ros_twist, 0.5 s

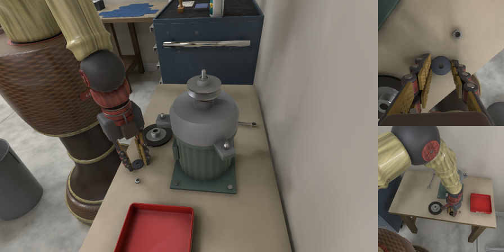R 526 -103 741, 0 0 -100, -30 -95 0, 33. Camera 881 -316 1191, -45 60 -66, 83 55 -6

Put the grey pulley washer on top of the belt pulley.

twist: {linear: {x: 0.001, y: 0.002, z: 0.039}, angular: {x: 0.00, y: 0.00, z: 0.00}}
gripper: {position: 0.029}
